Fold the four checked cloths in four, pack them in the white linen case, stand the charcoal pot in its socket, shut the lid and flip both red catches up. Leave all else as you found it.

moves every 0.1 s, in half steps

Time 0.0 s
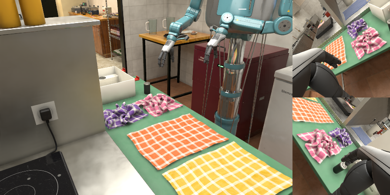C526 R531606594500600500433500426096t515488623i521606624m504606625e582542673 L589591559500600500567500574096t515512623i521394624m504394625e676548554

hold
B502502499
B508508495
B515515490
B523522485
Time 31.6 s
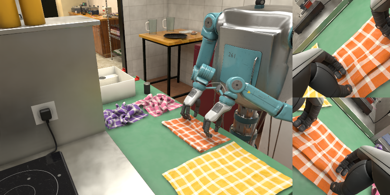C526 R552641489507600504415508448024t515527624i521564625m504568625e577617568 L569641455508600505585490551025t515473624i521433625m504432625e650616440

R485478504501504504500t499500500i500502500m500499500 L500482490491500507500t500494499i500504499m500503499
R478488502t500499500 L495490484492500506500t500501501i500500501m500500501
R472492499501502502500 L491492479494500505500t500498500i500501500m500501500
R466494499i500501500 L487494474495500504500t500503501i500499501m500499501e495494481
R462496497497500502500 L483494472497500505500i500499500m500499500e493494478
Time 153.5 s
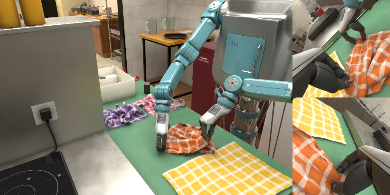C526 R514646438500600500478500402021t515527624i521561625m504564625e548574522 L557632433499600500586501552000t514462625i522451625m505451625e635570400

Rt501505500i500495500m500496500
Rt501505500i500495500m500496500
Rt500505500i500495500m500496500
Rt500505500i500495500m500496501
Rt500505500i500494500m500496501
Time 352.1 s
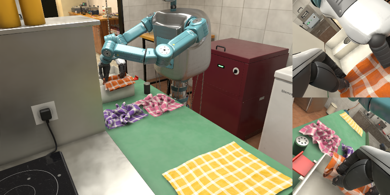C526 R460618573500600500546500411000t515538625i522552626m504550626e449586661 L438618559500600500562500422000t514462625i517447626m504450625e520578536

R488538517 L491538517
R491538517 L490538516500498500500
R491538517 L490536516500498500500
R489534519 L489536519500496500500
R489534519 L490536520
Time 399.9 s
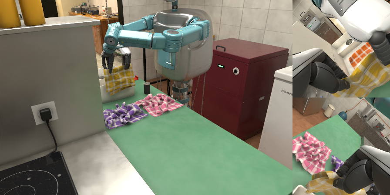C526 R470598556500600500545500411000t512535624i519550625m505550626e449566645 L448598542501600500559500420000t513464625i518449626m503449625e529557520

hold
hold
hold
R491506515 L491506515
R481510530 L481512530
R476514537 L477516539500498500500
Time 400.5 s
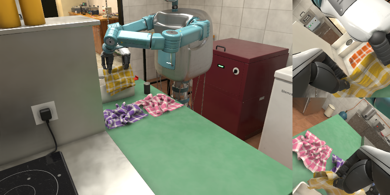C526 R469599559500600500545500411000t512535624i519550625m505550626e447567648 L446599545501600500559500420000t513464625i518449626m503449625e528557522

R479518535 L479518535
R484522528 L482522529501498502500
R484524525 L484526525
R484528525 L486530524500498500500
R487532523 L487532523
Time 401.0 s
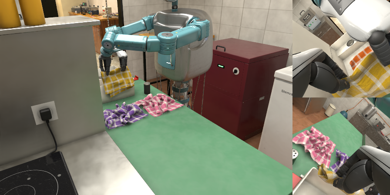C526 R464605567500600500545500411000t512535624i519550625m505550626e445572656 L441605553500600500561500421000t513464625i518449626m503449625e524561525

R488538520 L488536520500496500500
R489540519 L489538519
R488540520 L488538520
R488538520 L488538520498498501500
R488538520 L488538520498496501500e491512512
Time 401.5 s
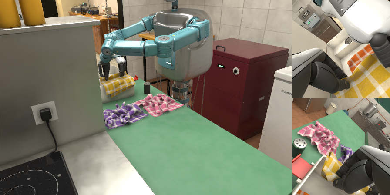C526 R460615572500600500545500411000t512535624i519550625m505550626e445578662 L438615558500600500563500422000t513464625i518449626m503449625e521566529

R489538519 L488538520e491512515
R489538521 L489538519501496502500e488516514
R489536521 L489538521
R489536521 L489536521500498500500
R487534523 L487534523500498500500
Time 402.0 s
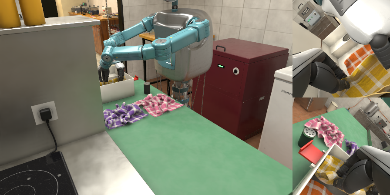C526 R457625577500600500545500411000t512535624i519550625m505550626e445582668 L435625564500600500565500424000t513464625i518449626m503449625e518570534

R486530524 L486530524500496500500
R484528525 L485528527500496500500
R485526530 L482526529500494500500
R482522532e498502532 L482522532500494500500
R480520533e498500532 L482520535498494501500
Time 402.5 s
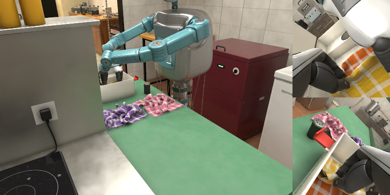C526 R453633585500600500545500411000t512535624i519550625m505550626e445585676 L430633571500600500568500427000t513464625i518449626m503449625e514573541

R480518533 L482518535498494501500
R480518536 L482516535500494500500
R480514536 L479514535500494500500
R480514536 L479514537500494500500
R480512533 L482510535500494500500
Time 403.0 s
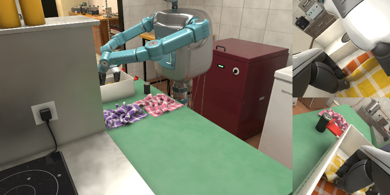C526 R448637594500600500545500411000t512535624i519550625m505550626e445586684 L425637580500600500572500430000t513464625i518449626m503449625e509575551

R486506521 L489506521
L495502507
R500500500
hold
hold
hold
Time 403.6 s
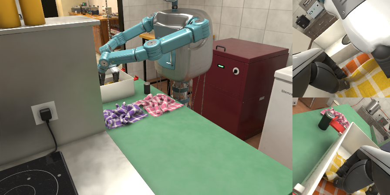C526 R446638597500600500545500411000t512535624i519550625m505550626e445586687 L424638583500600500573500432000t513464625i518449626m503449625e508575554

R498506501500498500500 L498506501500496500500
R498512504497498500500t504512496i502495498m500499498 L497512502501494502500t503485494i502508497m501500498
Rt503498499i502510500m499512500 L498510504t502502498i503491500m501488500
Rt503487500i502519501m500519500 Lt502514499i502485500m501482500
Rt502484501i501522500m500516499 Lt501517500i501480500m500485500
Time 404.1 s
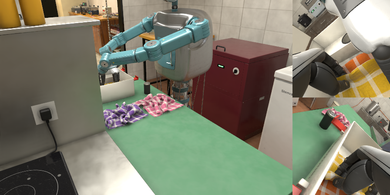C526 R446639597500600499546499411012t515533623i521559625m504561626e446587687 L423639584500600500575501434010t515466624i521443625m504439625e508576555

Ri500515500m500512500 Lt500513500i501484499m500488500
Ri500506500 Lt500505500i500492500m500494500
Rt500499500i500501500m500503500
hold
hold
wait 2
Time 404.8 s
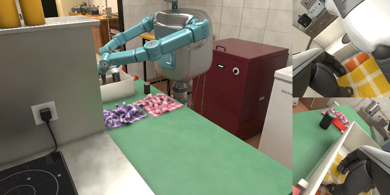C526 R446639597500600499546499411036t515521624i521572625m504573625e446587687 L423639583500600500575501434036t515479624i521427626m504428625e508576555

R498470501 L500470500499500498500
R496438501503502500500 L500438500e500462474
R496422501503504500500 L503420500499498498500e501452466
R500420500502506499500 L508422497e504454466
R501418502500508500500 L509418493500496500500e509454463
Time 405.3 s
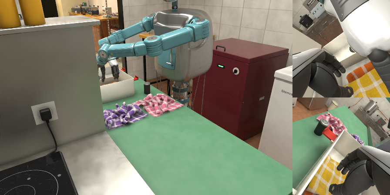C526 R446625597500600500544500410036t515521624i521572625m504573625e443581688 L424625583501600499575499434036t515479624i521427626m504427625e509568548

R502418503500510500500 L514418489500494500500e513452459
R504428505500510500500 L519428485500494500500
R504442505500512500500 L522442483500494500500
R504460505500518500500 L524458479500486500500
R503472508500526500500 L528472478502478499500
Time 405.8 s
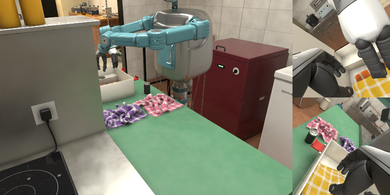C526 R446608599500600500533500406036t515521624i521572625m504573625e441573690 L429607579500600499580500440036t515479624i521427626m504427625e513557537

R506480511500530500500e499482524 L531480475502474499500
R508482514500530500500 L535482473500472500500
R510482515500530500500 L540484471500472500500
R510484520500530500500 L544484468500474500500e541470458
R513486523500530500500 L547486463500474500500
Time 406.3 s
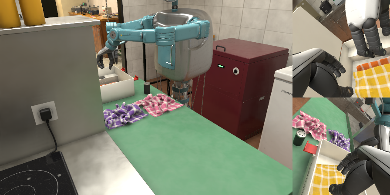C526 R448603602499600500506500400036t515521624i521572625m504573625e441570696 L439603572500600499592500461036t515479624i521427626m504427625e523551526

R514488524500530500500 L550488460502472499500
R515490526500532500500 L556490458502472499500
R515490529500532500500 L561490455499474498500
R518492532500530497500 L564492452499474498500
R519494534500530497500 L567494450502472499500e567486462
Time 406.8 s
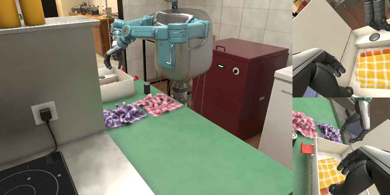C526 R453600610500600500478500403036t515521624i521572625m504573625e442568703 L454600560500600499599500485036t515479624i521427626m504427625e538547515

R518498536500530500500 L570496447500472500500
R520498535501528502500 L569496448499476498500
R513500523500518500500 L544500468500486497500
L514500489
hold
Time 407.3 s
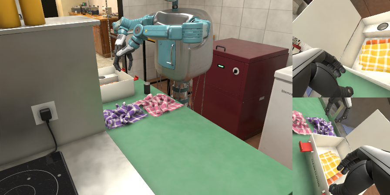C526 R456599617500600500459500409036t515521624i521572625m504573625e444567707 L467599551500600500600500502036t515479624i521428626m504427625e551546508

hold
hold
B500502500
L499500498 B500508500
B500516500
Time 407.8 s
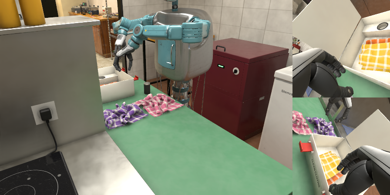C526 R456599616500600500459500409036t515521624i521572625m504573625e444567706 L467599550501600500600499502036t515479624i521428626m504427625e552546507

B500524500
B500532500
L502500499 B500540500
B500546500
B500552500
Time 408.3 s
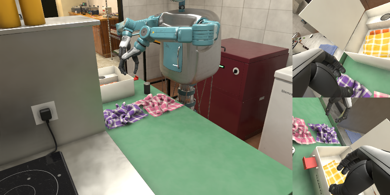C526 R466599599500600500459500409036t515521624i521572625m504573625e454567690 L478599533501600500600499502036t515479624i521428626m504427625e561546491

B500557500
B500561499
B500565499
B500567500
B500568500
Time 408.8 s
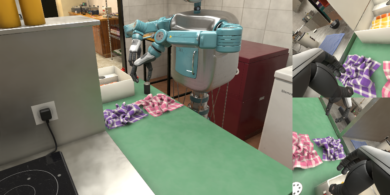C526 R485599570500600500459500409036t515521624i521572625m504573625e472567660 L496599504501600500600499502036t515479624i521428626m504427625e579546462

B500569500
B500568500
B500566500
B500563500
B500560500
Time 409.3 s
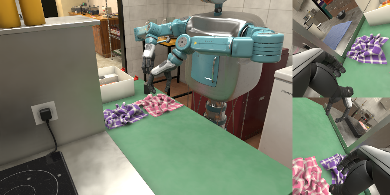C526 R504599538500600500459500409036t515521624i521572625m504573625e492567628 L515599472501600500600499502036t515479624i521428626m504427625e599546430

B500556500
B500550500
B500544500
B500537499
B500530499
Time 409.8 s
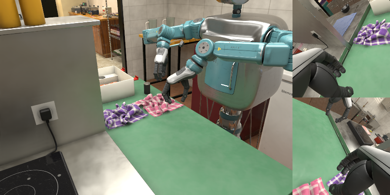C526 R518599515500600500459500409036t515521624i521572625m504573625e506567606 L529599449501600500600499502036t515479624i521428626m504427625e613546407

B500522500
B500514500
hold
hold
hold
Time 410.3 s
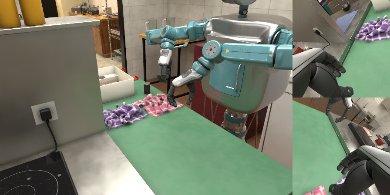C526 R521599509500600500459500409036t515521624i521572625m504573625e509567600 L532599443501600500600499501036t515479624i521428626m504427625e616546401

hold
hold
hold
hold
hold
R500490500e503504498 L500490500e502518499
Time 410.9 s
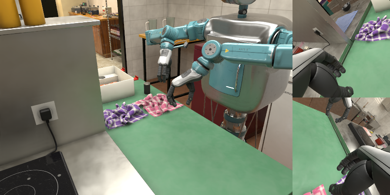C526 R521599509500600500459500409036t515521624i521572625m504573625e509567600 L532599444501600500600499502036t515479624i521428626m504427625e616546401

R501472502e509502495 L501472502e503530500
R501456502e512492493 L503456500e504526505
R502450499e511484491 L503448500e500516510
R500452500e511482491 L500452500e500512513
R499458498e512482493 L497460500e498510514
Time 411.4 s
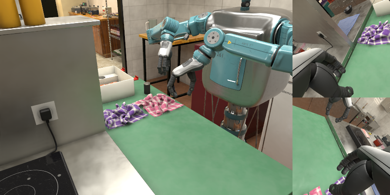C526 R522588510500600500459500409036t515521624i521572625m504573625e512565598 L533588444501600500600499502036t515479624i521428626m504427625e616551403

R499468498e515484496 L497470500e498510517
Re513496497 L499486498e500520516
R500498500 Le499522511
hold
hold
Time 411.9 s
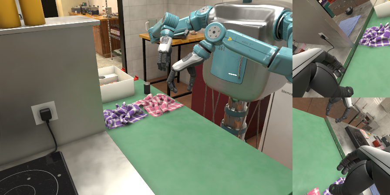C526 R521585509500600500459500409036t515521624i521572625m504573625e514563598 L532584443501600500600499502036t515479624i521428626m504427625e616555406

hold
hold
R500516500500496500500t500504500i500495500m500496500 L492518519500506500500t500495500i500505500m500504500
R501534502500492500500t500510500i500490500m500491500 L484534535500512500500t500490500i500511500m500510500
R501542504500488500500t500512500i500488500m500489500 L482542545500514500500t500488500i500512500m500512500
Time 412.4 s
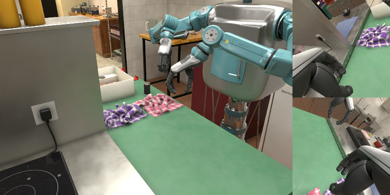C526 R522588509500600500462500408028t515525624i521568626m504569625e515564599 L531588447501600500600499497027t515475624i521432626m504432625e614557407

R501540504500488500500t500501500i500498500m499500500 L482540545500514500500i500507500m500505500
R502540503500490500500t500507498i500495498m500498499 L483542544500514500500t500497500i500504499m500504500
R505540503500490500500t500502500i500497500m500495500 L482542542501514502500t500501500i500502499m500501500
R504540505500488500500m500496500 L482542545501514502500t500497499i500505499m500503500
R505538506500488500500t500501501m500496501 L482540545500514500500t500499500i500500501
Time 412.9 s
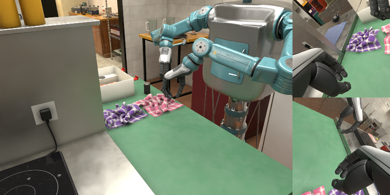C526 R522599511500600500472500404013t515533624i521560625m504561625e519568604 L526599459501600500599500484011t515467624i521442625m504440625e608563413

R506538508500490500500t500506499i500496499m500499500 L482538545500512500500t500497500i500501500
R506540508500490500500t500501500i500500499m500499500 L482540545501512502500t501492498i500504498m500503499
R506540508500490500500i500501500 L483538546501514502500t500500501i500499500m500499500
R509540508500488500500 L483538546498514501500t500502501m500499500
R509538508500488500500 L483538546498514501500t499504501
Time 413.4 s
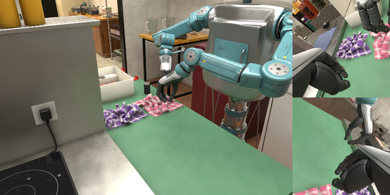C526 R524609513500600500482500402010t515535624i521559625m504560625e522570608 L521609471500600500596500472008t515464624i521442625m504441625e602568420

R507538509500490500500 L483538546500514500500e475512527
R509538511500490500500 L482538545501512502500
R513538513500492500500 L482536548501512502500
R516538518500494500500 L483534549500512500500
R519536521500494500500 L484534551500510500500
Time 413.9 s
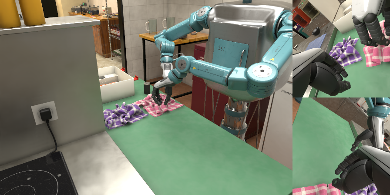C526 R527619516500600500490500401010t515534624i521560625m504560625e525572612 L516619483500600500592500461010t515466624i521441625m504441625e595572428

R524536524500494500500 L484534551500510500500
R529536528499494498500 L485532552500510500500
R529536530500494500500 L485532552501510502500
R532536531500492500500 L484534551501510502500
R531540529500494500500 L480536546500510500500
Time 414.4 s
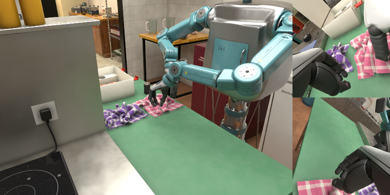C526 R534629523500600500496500400010t515534624i521560625m504560625e530572619 L512628497500600500588500453010t515466624i521441625m504441625e589576440

R528542529500494500500 L481540543500510500500
R528544529 L484544541
R525546526 L484548535e482502542
R516548518 L489554521e485496530
R506548508 L495554507
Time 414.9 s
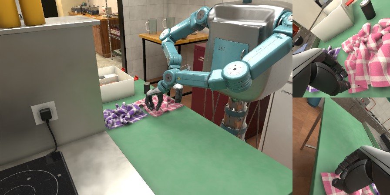C526 R541641530500600500498500400010t515534624i521560625m504560625e535574623 L508640507500600500586500449010t515466624i521441625m504441625e584578451

R500532500 L499536498
hold
R500500500
hold
L500500500
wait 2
L500500503
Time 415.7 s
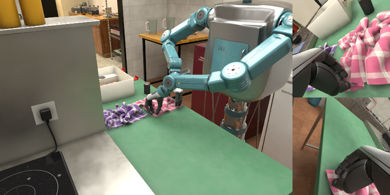C526 R541645530500600500498500400010t515534624i521560625m504560625e536575623 L508645507500600500586500449010t515466624i521441625m504441625e585579453

R498500501
hold
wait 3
R500502500 L500502500
R500504500 L500504500
R500504500 L500504500
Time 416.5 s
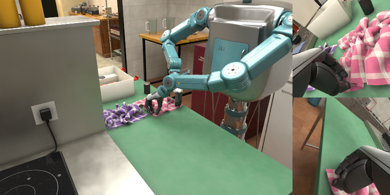C526 R541645530500600500498500400010t515534624i521560625m504560625e536575623 L507645507500600500586500449010t515466624i521441625m504441625e585579453

R500504500 L500504500
R502504499 L500504500
hold
R500502500
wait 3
R500502500 L500502500
R500504500 L500504500
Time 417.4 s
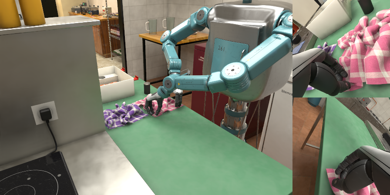C526 R541646530500600500498500400010t515534624i521559625m504560625e536576623 L507646507500600500586500449010t515466624i521441625m504441625e585579453

L500504500
R498506501 L500506500
hold
Li500499500
hold
Rt499500500
Lt501500500i501499500
R503504495 L504504492
R511504481 L511504479
R516504469i500501501 L518504468
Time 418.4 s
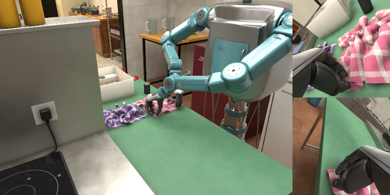C526 R542646528500600500498500400010t514534624i521558625m504560625e536578621 L508646505500600500586500449009t516465624i522441625m504441625e586580452

R520504464 L521504463i500499501
R520504464t501500501 L519504462m500500501
R518504465 L519506462499498498500
R518504465i500503500 L519506462i499500500
R518504465i500503500 L519506462
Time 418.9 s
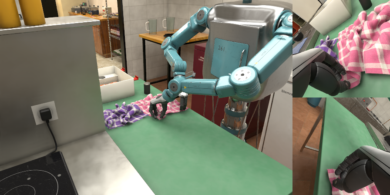C526 R547646519500600500498500400010t514534625i521558625m504560625e537586614 L513646496500600500586501450010t516465624i522440626m504441626e591581443

R518504465t502501499 L517506461499498498500t499500500m500500499
R518504465t502501500 L517506461i500501499
R518504465t502501500i500501501 L517506461i500501500
R518504465 L517506461
R518504465 L519506462499498498500t500501500
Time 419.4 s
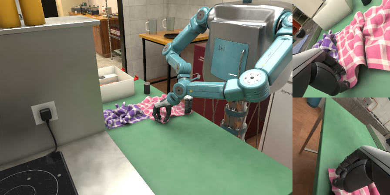C526 R551646510500600500498500400010t516535625i521559626m504560625e538592605 L517646487499600500587500450009t515465624i521441626m504441625e596580435

R518504465 L519506462
R518504465t500500499 L516506462
R518504465 L515506460499498498500
R520504464 L515506460
R519504462t500499500 L516506459500498500500
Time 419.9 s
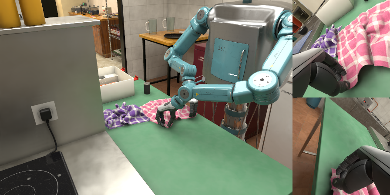C526 R556646501500600500498500400009t516535624i521558626m504560625e540598596 L521646478500600500587500452010t515466624i521441626m504441625e601580428

R519504462t499499500 L516506459
R519504462i501503500 L515506458500498497500
R519504462 L512506457i500499499
R517504461 L512506457499498498500
R517504461i500501500 L512504457499496498500
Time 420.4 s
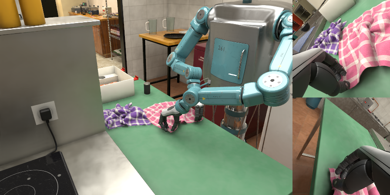C526 R561646491500600500498500400010t515534624i521559625m504560625e543602586 L524646468500600500588500453009t515465624i521441625m504441625e606578423

R519504462t501504499i499498499m500499499 L509504457i500499500m500499500
R517504464t501508498i499495499m500497499 L507504457500498500500t500496499i500502500m500501500
R516504465t501508498i500495499 L507504457500498500500t501492498i500504499m500502499
R516502465t501506498i500496499 L507504457t501491497i500506498m500503499
R517502466t500503499i500499500 L505504458500498500500i500504499
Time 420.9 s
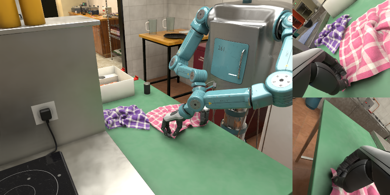C526 R565646482500600500498500400000t516540622i521554624m504557624e546605576 L526647457500600500589500454001t516459622i521444624m504443624e610577419

R515502468t500501500 L502504460t500498499i500502500
R514504469t500499501i500501501 L502502463499498498500t500501501i500500501m500499501
R513504472t500498501m500501501 L500504464499498498500
R515504473i500502501 L497504461500496500500t499508503i500495502m500497502
R513504474t500498501 L495506461i500494502
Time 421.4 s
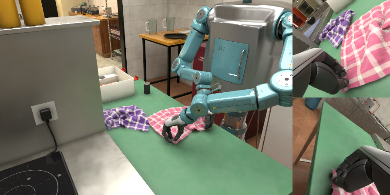C526 R569646474500600500498500400001t515539623i521554624m504557624e549606568 L526646448500600500590500456001t516460623i521445624m504443624e612575417

R513504474 L493506462499498498500m500497501
R511506476i500502501 L490506462499498498500t500505501i500494501
R511506476 L488506459499496498500m500497501
R510504477500502500500t500499500 L486506460t499506501
R510504480 L485506461500498500500i501495501
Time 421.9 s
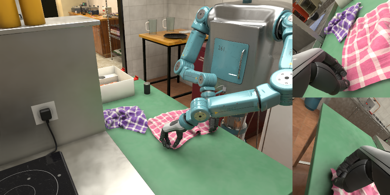C526 R572646468500600500498500400004t515537624i521555625m504557625e552606561 L523646438500600500591500459007t516463624i521441625m504441625e611574417

R510504480 L482506461500498500500t499506501m499498501
R508504481 L480504462499496498500t499506501i501496502
R509504483500502500500 L478504466m500501500
R509504485 L477506467500498500500
R507504487 L476506470500498500500t500499500i499498500
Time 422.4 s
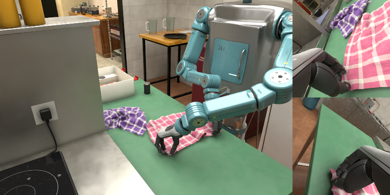C526 R575646463500600500497500400005t515536624i521555625m504557625e555606556 L518646429500600500592500461014t515469625i522439626m504440626e606574420

R506504488 L476506470t500497500
R504504489500502500500 L475506471499496498500i499499501
R505504491 L472506471t500498500i500500501
R505504491 L471506472498496501500
R504504492 L469506474i500499500
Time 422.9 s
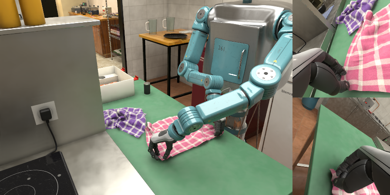C526 R577646460500600500496500400005t515536624i521555625m504557625e557605554 L511646421500600500593501463010t515466625i521441626m504440626e597573427

R502504496500502500500 L477506480499498498500
Li500499500
R500504500 Li500498500
hold
hold
